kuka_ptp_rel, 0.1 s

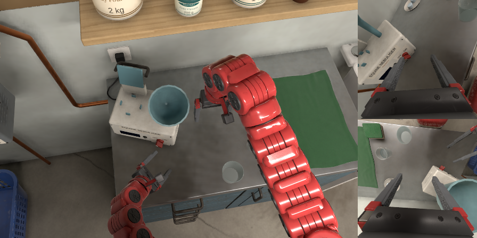R joints 47 37 -29 5 20 -40 20, 654 -170 1169, 0 0 -100, 0 100 0, 80. L joints -4 2 -30 35 -23 -34 86, 590 3 976, 60 -48 -64, -79 -48 -38, 69. Torso joints 761. Camera 301 -4 1980, 40 -7 -91, -17 -99 0

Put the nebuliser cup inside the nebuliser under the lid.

R: PTP_REL {A1 -0.09, A2 0.02, A3 0.05, A4 -0.02, A5 0.02, A6 0.01, A7 -0.03}
L: PTP_REL {A1 -3.79, A2 -0.53, A3 0.03, A4 -0.10, A5 0.75, A6 1.28, A7 4.80}
L: GRIP(73.4)
